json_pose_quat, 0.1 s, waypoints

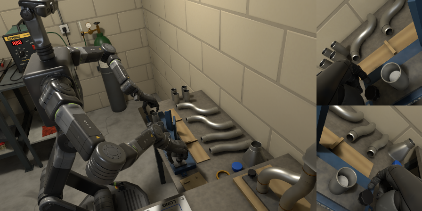R 414 -292 64, 0 0 -100, 100 0 0, 33, tips 15 14 124, 15 80 126, 6 43 74, -10 40 66, -21 39 60. L 414 145 65, 0 0 -100, -100 0 0, 32, tips 15 -14 124, 15 -79 125, 7 -43 74, -10 -40 66, -22 -40 59. Base. Camera 181 -1060 876, 19 82 -53, 94 -31 -13
{"right": {"position": [0.414, -0.292, 0.064], "rotation": [0.000, 0.709, 0.705, 0.000], "gripper": 0.033, "thumb": [0.015, 0.014, 0.124], "index": [0.015, 0.080, 0.126], "middle": [0.006, 0.043, 0.074], "ring": [-0.010, 0.040, 0.066], "little": [-0.021, 0.039, 0.060]}, "left": {"position": [0.414, 0.145, 0.065], "rotation": [0.002, -0.708, 0.706, 0.001], "gripper": 0.032, "thumb": [0.015, -0.014, 0.124], "index": [0.015, -0.079, 0.125], "middle": [0.007, -0.043, 0.074], "ring": [-0.010, -0.040, 0.066], "little": [-0.022, -0.040, 0.059]}, "base": [0.000, 0.000, 0.000]}

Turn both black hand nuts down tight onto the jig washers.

{"right": {"position": [0.416, -0.292, 0.064], "gripper": 0.029, "thumb": [0.016, 0.020, 0.124], "index": [0.016, 0.072, 0.124], "ring": [-0.010, 0.040, 0.065], "little": [-0.022, 0.040, 0.059]}, "left": {"position": [0.417, 0.145, 0.065], "gripper": 0.028, "thumb": [0.015, -0.021, 0.124], "index": [0.015, -0.073, 0.125], "ring": [-0.010, -0.041, 0.066]}}
